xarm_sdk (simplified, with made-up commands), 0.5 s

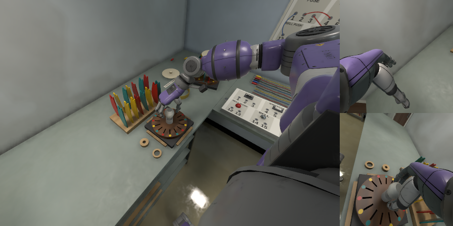R 408 -302 108, 0 -1 -100, 36 93 -1, 56, tips 15 11 124, 24 82 125, 6 82 125, -10 40 66. L 448 271 412, 0 0 -100, -100 0 0, 96, tips 15 12 123, 21 -106 124, 4 -106 125, -13 -107 122. Base. Head -41 49. Camera 115 -51 554, 49 -42 -76, -65 -76 0
right.set_servo_cartesian([408.4, -301.7, 107.5, -179.4, 0.2, 159.0])
right.set_gripper_position(491)
right.move_thumb(15.1, 11.5, 124.3)
right.move_index(24.0, 82.1, 125.1)
right.move_middle(6.0, 81.8, 125.3)
right.move_ring(-9.8, 40.3, 65.7)
left.set_servo_cartesian([447.6, 270.5, 411.8, -179.9, 0.0, -90.1])
left.set_gripper_position(850)
left.move_thumb(15.1, 12.0, 123.1)
left.move_index(21.1, -105.7, 124.2)
left.move_middle(4.0, -106.2, 125.3)
left.move_ring(-12.5, -106.9, 121.5)
base.move(0.0, 0.0, 0.0)
head.move(-40.7, 49.4)

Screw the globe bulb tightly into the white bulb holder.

right.set_servo_cartesian([408.3, -300.3, 108.1, -179.7, -0.2, 220.4])
right.set_gripper_position(495)
right.move_thumb(14.3, 11.6, 124.3)
right.move_middle(5.9, 82.5, 125.5)
right.move_ring(-9.9, 40.3, 65.8)
left.set_servo_cartesian([447.8, 270.6, 411.9, -179.9, 0.0, -90.1])
base.move(-0.1, -0.2, 0.0)
